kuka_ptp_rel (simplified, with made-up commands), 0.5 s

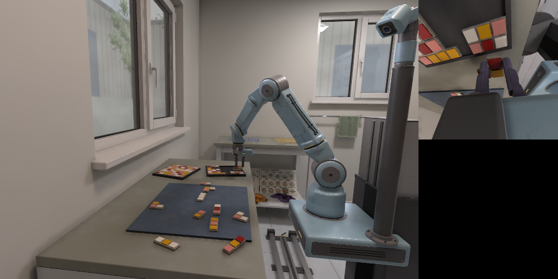R joints 9 30 -35 112 11 53 9, 432 -264 65, 0 1 -100, -99 -15 0, 23. Torso joints 464. Base. Camera 413 978 386, 14 -98 -15, -99 -14 1

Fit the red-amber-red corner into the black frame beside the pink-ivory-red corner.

PTP_REL {A1 9.89, A2 7.10, A3 0.95, A4 -10.54, A5 1.16, A6 5.31, A7 -10.79}
GRIP(17.7)
